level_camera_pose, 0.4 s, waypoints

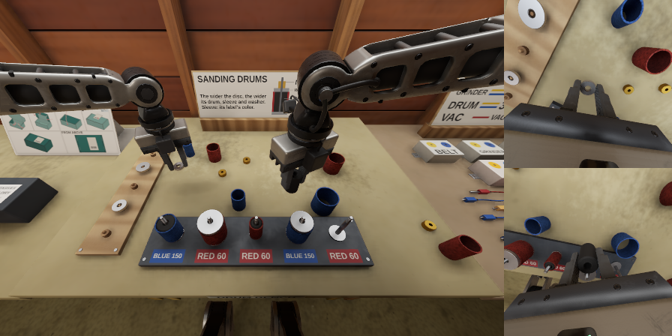R 93 294 237, 0 100 0, 90 0 43, 31. L -210 340 333, 0 100 0, 92 0 38, 27. Base. Head 0 47. Camera 1260, 0 73 68, 100 0 0
R523573309500600500590500543031 L447585333500600500592500538027 B500500500 E500500

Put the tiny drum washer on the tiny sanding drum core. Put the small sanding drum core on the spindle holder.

R549566292500600500592500539027 L476579311500600500592500539024
